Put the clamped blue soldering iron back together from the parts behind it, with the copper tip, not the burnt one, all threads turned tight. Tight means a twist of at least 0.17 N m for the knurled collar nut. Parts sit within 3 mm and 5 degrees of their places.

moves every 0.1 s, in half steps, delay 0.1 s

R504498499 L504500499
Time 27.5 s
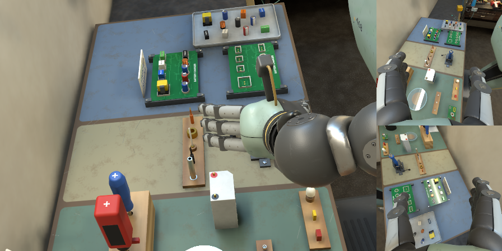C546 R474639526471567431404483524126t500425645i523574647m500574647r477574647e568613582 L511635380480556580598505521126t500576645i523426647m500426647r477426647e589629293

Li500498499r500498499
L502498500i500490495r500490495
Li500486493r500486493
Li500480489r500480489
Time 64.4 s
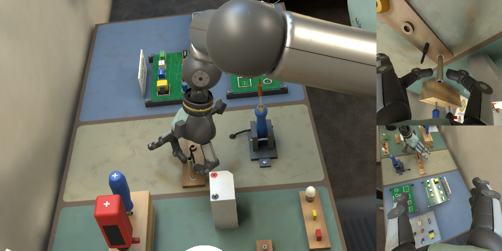C546 R474639527471567431404483524126t500425645i523574647m500574647r477574647e568613582 L477706415479595478572500431024t500522629i523401632m500481631r477402633e509594374

Lt500498500i500496497m500501500r500495496
Lt500494500m500505500
hold
Lm500505500
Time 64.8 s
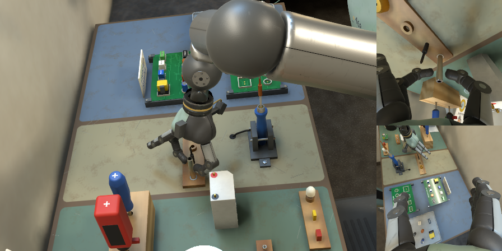C546 R474639527471567431404483524126t500425645i523574647m500574647r477574647e568613582 L477706415479595478572500431019t500519629i523398630m500483631r477398630e509594374

Lt500497500m500505500
Lt500497500m500505500
Lt500497500m500505500
Lt500499499m500502500
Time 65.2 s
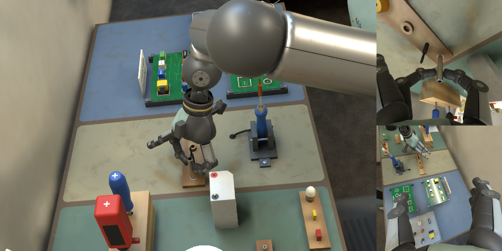C546 R474639527471567431404483524126t500425645i523574647m500574647r477574647e568613582 L477706415479595478572500431010t500516630i523397629m500488631r477398630e509594374

Lt500499498i500501501m500503498
Lt500497497i500504504m500506496r500502502
Lt500496497i500506505m500508495r500506505
Li500507506m500507496r500508507
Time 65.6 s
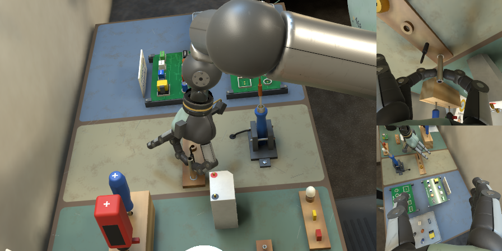C546 R474639527471567431404483524126t500425645i523574647m500574647r477574647e568613582 L477706415479595478572500431008t500515629i523399631m500490630r477399631e510594374

Lt500495498i500508506m500507497r500508506
Li500506504r500507505
hold
L504496499i500505503m500508496r500501500
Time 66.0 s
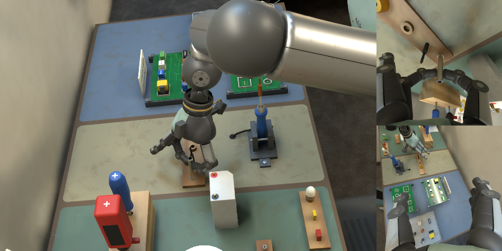C546 R474639527471567431404483524126t500425645i523574647m500574647r477574647e568613582 L477706415479595478572500431007t500515629i523409639m500490630r477411640e509594374

L504482499i500506504
L504464499e512476500
L511440502500502500500e520460498
L520422509500504500500e528450495
